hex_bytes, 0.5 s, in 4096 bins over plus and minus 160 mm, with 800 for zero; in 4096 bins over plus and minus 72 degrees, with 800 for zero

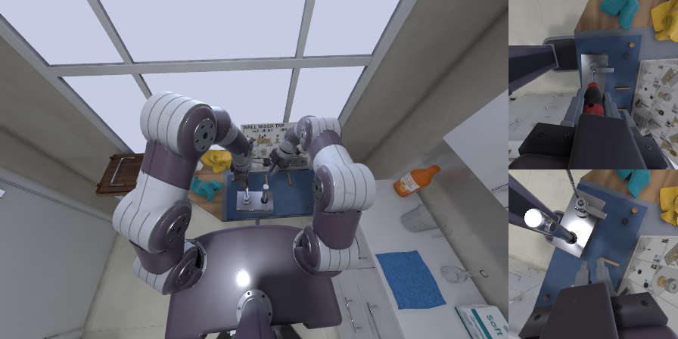R 90 731 451, -34 91 -22, -57 -1 82, 15. L -42 632 347, 0 100 0, 17 0 99, 33. Base. Camera 927, 0 84 54, 100 0 0

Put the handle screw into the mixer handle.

8037FF8078008008007C6807802800800800800C03800800800
